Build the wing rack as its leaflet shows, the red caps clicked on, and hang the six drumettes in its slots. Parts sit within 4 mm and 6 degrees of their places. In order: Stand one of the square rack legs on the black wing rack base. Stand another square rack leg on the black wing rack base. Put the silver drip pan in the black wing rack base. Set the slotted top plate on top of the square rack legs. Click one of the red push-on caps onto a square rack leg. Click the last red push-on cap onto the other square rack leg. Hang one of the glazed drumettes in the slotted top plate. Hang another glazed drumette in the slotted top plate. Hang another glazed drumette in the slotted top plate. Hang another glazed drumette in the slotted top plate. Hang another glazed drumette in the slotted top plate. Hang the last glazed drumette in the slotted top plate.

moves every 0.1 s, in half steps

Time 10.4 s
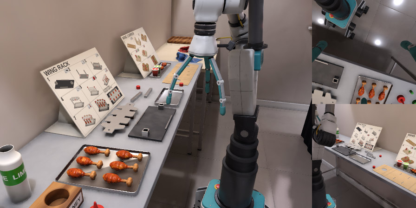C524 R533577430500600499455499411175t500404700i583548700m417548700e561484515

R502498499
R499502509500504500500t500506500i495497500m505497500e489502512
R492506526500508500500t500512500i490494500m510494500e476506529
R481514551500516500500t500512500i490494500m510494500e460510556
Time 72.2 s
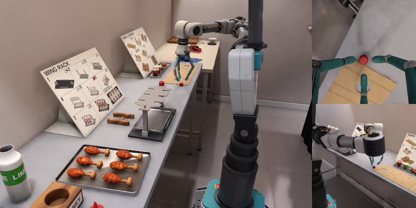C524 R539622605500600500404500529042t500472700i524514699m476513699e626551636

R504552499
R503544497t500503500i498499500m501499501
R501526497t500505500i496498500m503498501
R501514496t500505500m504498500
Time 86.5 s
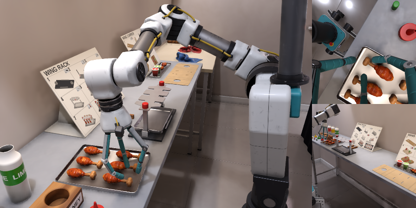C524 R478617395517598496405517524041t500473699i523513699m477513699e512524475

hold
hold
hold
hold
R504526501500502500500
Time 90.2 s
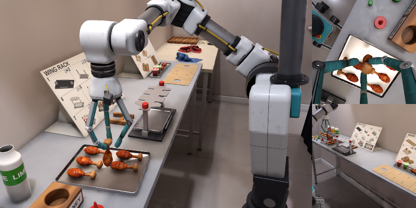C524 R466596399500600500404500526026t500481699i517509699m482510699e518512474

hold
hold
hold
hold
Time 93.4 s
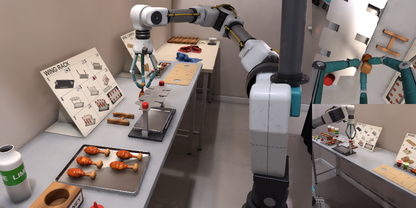C524 R487595510500600500408500540022t500484698i516508699m483508699e574527535

hold
hold
hold
hold
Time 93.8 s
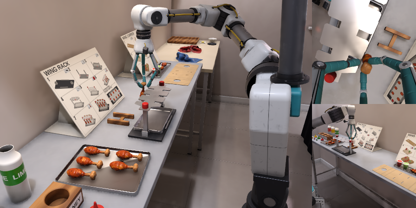C524 R487595511500600500408500540022t500484698i516508699m483508699e575527536

R515498495500498500500
R531500492
R543500490
R546500487
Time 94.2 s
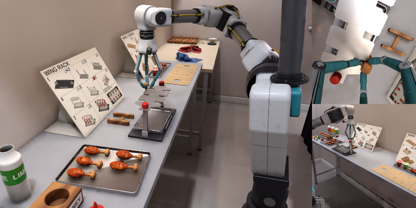C524 R492595510500600500408500539022t500484698i516508699m483508699e578528537

R538504487
R528506489
R518508492t500497500i499501499m502500499
Rt500493501i504504500m497503500
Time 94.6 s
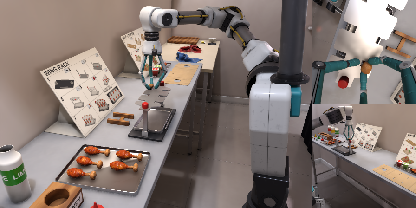C524 R496596509500600500408500539025t500482698i517508699m483509699e583529538

Rt500490501i507506500m494505500
Ri506505501m494505501
hold
hold
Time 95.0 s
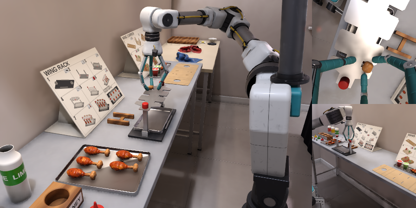C524 R496597509500600500408500539041t500473699i523514700m477514700e583529538

hold
R501480497
R499464492500498500500
R495450460499496498500e482470485
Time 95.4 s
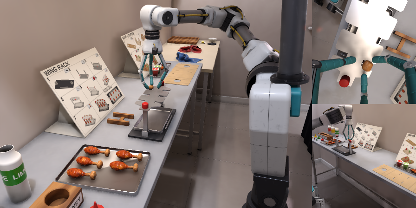C524 R496594509500600500408500539041t500473699i523514700m477514700e583529538

R488452420499494496500e462458475
R481464375498494494500e437450464
R478480347497492492500e420452457
R477492332497492492500e407456449
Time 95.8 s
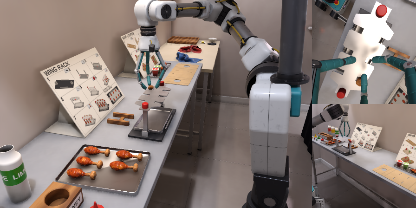C524 R493589490503600499407503535041t500473699i523514700m477514700e575521533

R478498328497492492500e402458442
R477498326497492492500e398462435
R475500327495492491500e397464427
R477506331495492491500
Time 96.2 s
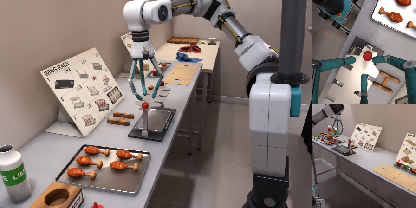C524 R490589463508600498405508531041t500473699i523514700m477514700e558514522

R477522337495492491500
R479548351496492493500
R482576365496492493500e404518433
R486606382497492492500e405534437
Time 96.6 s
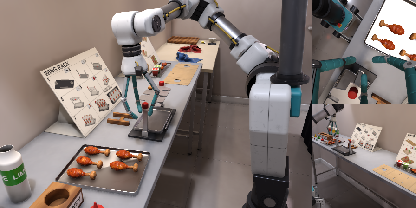C524 R486597440513599497404513527041t500473699i523514700m477514700e541512509

R488622396497492492500e409546442
R489618417497494492500e423550454
R492596439
R497562465497498499500
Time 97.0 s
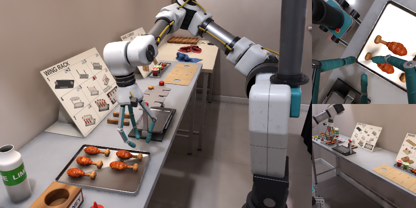C524 R485615427517598497404517524041t500473699i523514700m477514700e528519500

R501530483498498501500
hold
hold
hold
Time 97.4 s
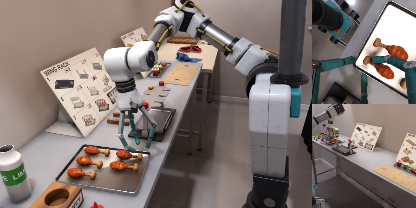C524 R485617426517599496404517523041t500473699i523514700m477514700e526521499

R505528496500498500500
R511554494500496500500
R513566494
R511554494t500502500i497498500m502498500
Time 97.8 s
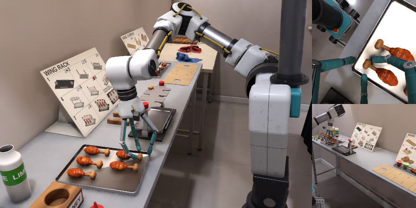C524 R486625426517598496404518521041t500473699i523514700m477514700e524524500

R507534496t500504500i496497500m504497500
Rt500504500i496497500m504497500
R503506495t500504500i495497500m505498500
Rt500504500i496498500m505498500
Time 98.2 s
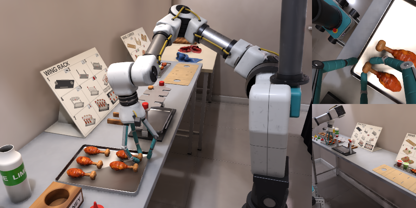C524 R486628426517598496404517521029t500478699i518510700m482511700e523526500

Rt500504500
R501496497t500501500i497498499m503498499
R496484499
R487468500
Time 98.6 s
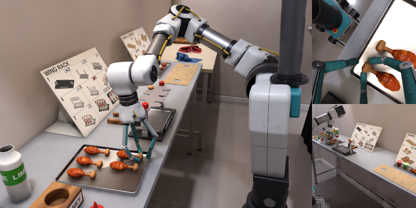C524 R486627426517598496404517521026t500480699i517509700m483509699e523526500

R473446503e506480494
R461430505
R448422509
R444418510501500504500
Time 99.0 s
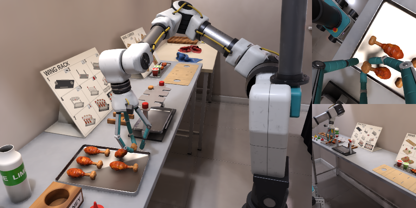C524 R480617427517599496404517521026t500480699i517509699m483509699e524522498

R450406508503500514500
R464392506506500523500e535444499
R478392503508500529500e542438500
R489410499506500525500e540444499
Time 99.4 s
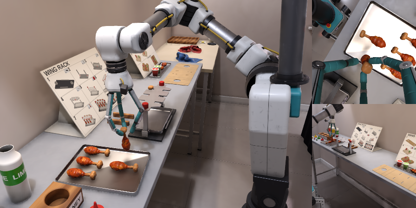C524 R473601429505600499402505521026t500480699i517509699m483509699e528515497

R495442497
R497470499503500508500
R499488498
hold
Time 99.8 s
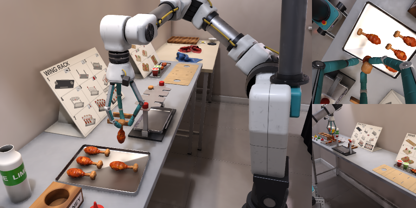C524 R472596429500600500402500521026t500480699i517509699m483509699e532511497

hold
hold
hold
hold
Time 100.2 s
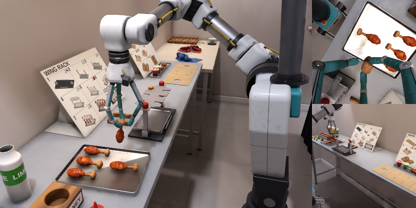C524 R472596429500600500402500521026t500480699i517509699m483509699e532511497

hold
hold
hold
hold
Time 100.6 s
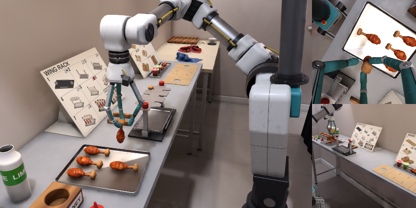C524 R472596429500600500402500521026t500480699i517509699m483509699e532511497

hold
hold
hold
hold
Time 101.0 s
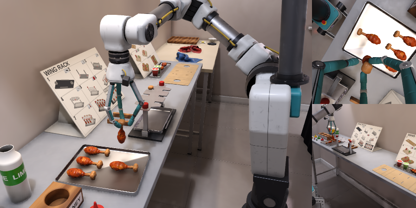C524 R472596429500600500402500521026t500480699i517509699m483509699e532511497

hold
hold
hold
hold
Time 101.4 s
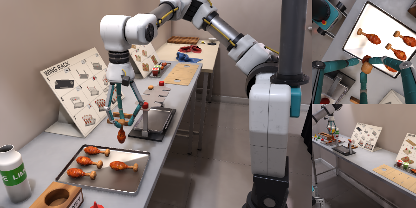C524 R472596429500600500402500521026t500480699i517509699m483509699e532511497

hold
hold
hold
hold
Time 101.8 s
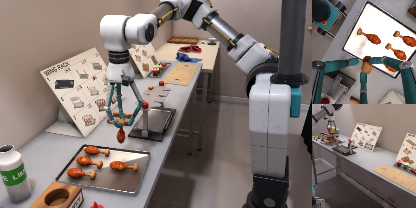C524 R472596429500600500402500521026t500480699i517509699m483509699e532511497

hold
hold
hold
hold
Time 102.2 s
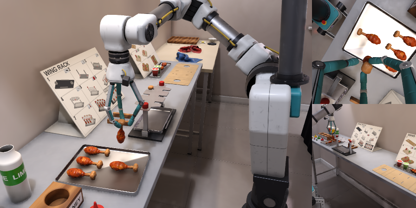C524 R472596429500600500402500521026t500480699i517509699m483509699e532511497

hold
hold
R498496520500504500500t500501499i496499499m503499499
R493496549500510500500i495499498m504499498
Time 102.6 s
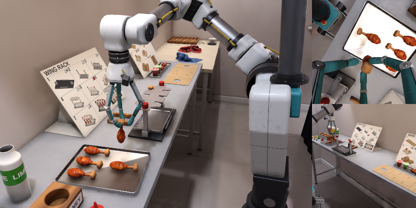C524 R472596430500600500402500522025t500481699i517508699m483509699e532511497

R488492589500518500500t500501499
R486492621500524500500m504499499
R490490640501524502500i496499499e558514573
R499492646501522502500e563516574
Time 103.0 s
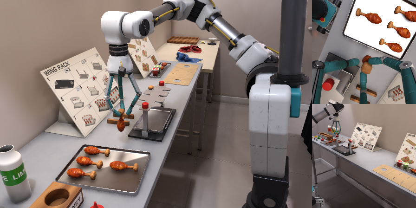C524 R470595449500600500406500533024t500482698i516508699m483508699e538513507

R516492647e574516576
R528494645502508499500e579522577
R538496645502504499500e585526577
R542498642e586530572
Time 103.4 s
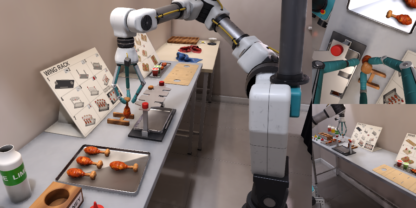C524 R474594472500600500408500538024t500482698i516508699m483508699e551515519

R542498631e581530564
R542498617e573530553
R539500597e563528544
R538500576e556524536
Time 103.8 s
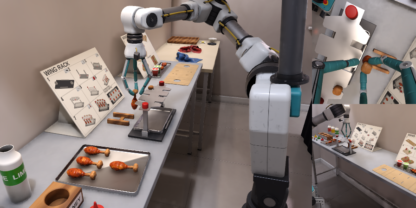C524 R480595491500600500408500538024t500482698i516508699m483508699e563520528

R540500543e547516526
R544500517e542510519
R546500497
R545502489
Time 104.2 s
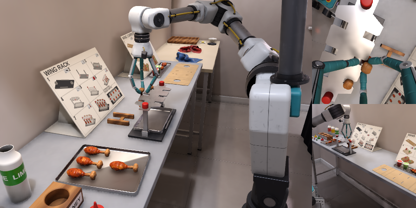C524 R487595495500600500408500538024t500482698i516508699m483508699e570522532

R538504487
R530506488
R518506492t500498501i498501500m502501500
Rt500494501i503504500m497503500
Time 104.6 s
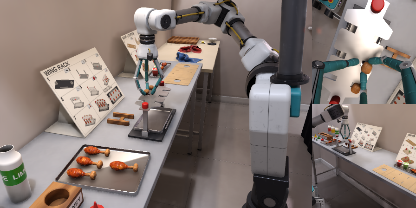C524 R491596494500600500408500538026t500480699i517508699m483509699e574522533

R503502497t500492501i506505500m494505500
Ri507504500m494504500
Ri504502501
Rm499501500
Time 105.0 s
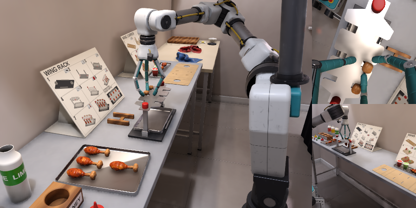C524 R491597494500600500408500538041t500474699i523513699m477513699e574523533

hold
hold
hold
hold
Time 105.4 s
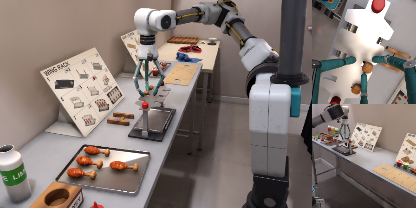C524 R491597494500600500408500538041t500473699i523513700m477514699e574523533

hold
hold
hold
hold
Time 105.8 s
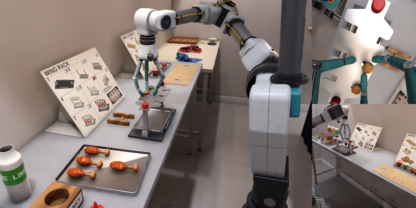C524 R491597494500600500408500538041t500473699i523513700m477514699e574523533

hold
hold
R501480497
R497462492
R480450465499496498500
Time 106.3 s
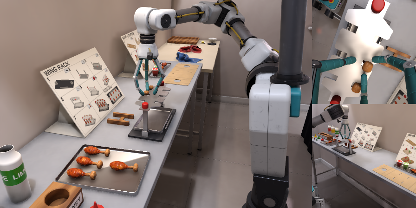C524 R491595494500600500408500538041t500473699i523513700m477514699e574522533

R459452427498492494500e435460458
R436466391497490492500
R421482366497488491500
R412492352497488491500e368474414
